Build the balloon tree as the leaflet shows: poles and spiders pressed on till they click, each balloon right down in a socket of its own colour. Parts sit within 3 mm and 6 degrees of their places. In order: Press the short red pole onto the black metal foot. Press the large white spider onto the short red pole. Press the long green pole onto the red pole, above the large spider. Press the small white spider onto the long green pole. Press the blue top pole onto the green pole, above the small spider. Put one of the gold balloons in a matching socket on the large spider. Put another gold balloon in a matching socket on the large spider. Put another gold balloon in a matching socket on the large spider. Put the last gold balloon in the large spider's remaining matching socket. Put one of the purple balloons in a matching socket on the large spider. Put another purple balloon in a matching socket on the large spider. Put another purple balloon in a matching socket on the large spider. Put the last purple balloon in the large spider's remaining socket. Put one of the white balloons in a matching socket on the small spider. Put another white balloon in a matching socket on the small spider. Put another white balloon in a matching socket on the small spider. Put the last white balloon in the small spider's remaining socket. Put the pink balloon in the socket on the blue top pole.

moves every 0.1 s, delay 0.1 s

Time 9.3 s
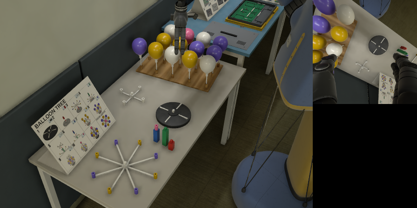C542 R528746651500600500494500400152t500408677i515590678m485590678e589629738

R501499499
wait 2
Re497499501
Re495497501
R501499498e494496502
Re494496502
Re493495502
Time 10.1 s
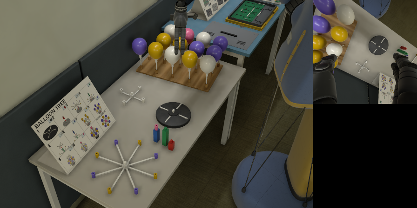C542 R528746651500600500495500400152t500408677i515590678m485590678e587626738

Re492494502
Re492493502
Re492493502
Re492493502
Re492493502
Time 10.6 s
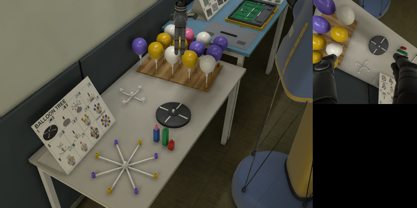C542 R528746651501600500494500400152t500408677i515590678m485590678e583621738

Re492493502
Re492493502
Re492493501
Re492493501
Re492493501
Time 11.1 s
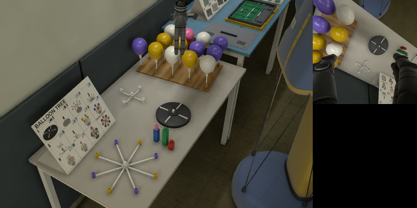C542 R528746651501600500495500400152t500408677i515590678m485590678e579616738

Re492493501
Re493493501
Re494495501
R501498499e496497501
Re497498502
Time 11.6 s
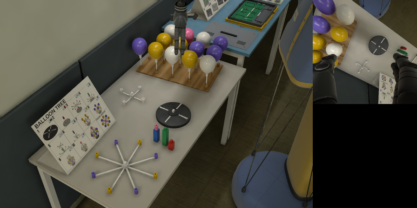C542 R528746651500600500495500400152t500408677i515590678m485590678e576612737

hold
Re498500501
hold
hold
hold
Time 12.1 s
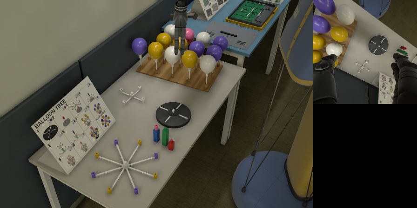C542 R528746651500600500495500400152t500408677i515590678m485590678e575611737

hold
B500501500
B501506498
R501498498 B501514494
B502523490
B503531487
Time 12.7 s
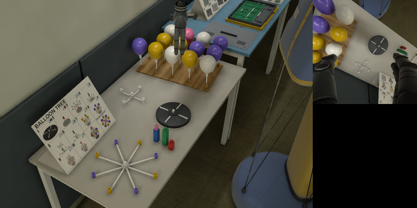C542 R528746649500600500493500400152t500408677i515590678m485590678e576611733

B504539484
B505547480
B506554477
B506560475
B507564474
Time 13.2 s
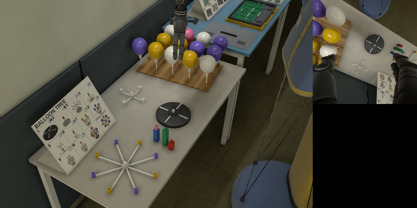C542 R527746637500600500486500401152t500408677i515590678m485590678e582611716

B508568473
B508570471
B508571470
B508572471
B508571471
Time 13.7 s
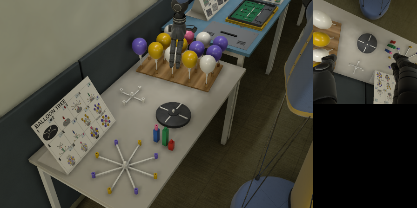C542 R524746619500600500476500403152t500408677i515590678m485590678e587611692

B507568472
B507565473
B507560475
B506554477
B505548480
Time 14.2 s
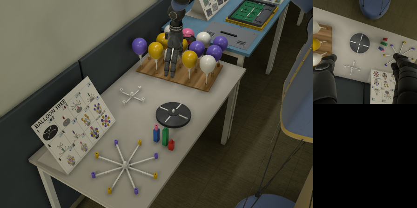C542 R519746600500600500466500406152t500408677i515590678m485590678e590611669

B504541483
B503533487
B502524491
B502516494
hold
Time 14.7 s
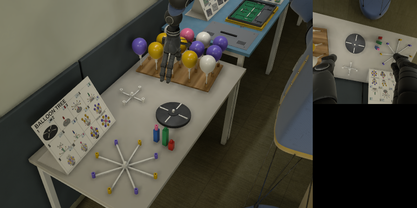C542 R516746593500600500462500408152t500408677i515590678m485590678e590611658

hold
hold
hold
hold
hold
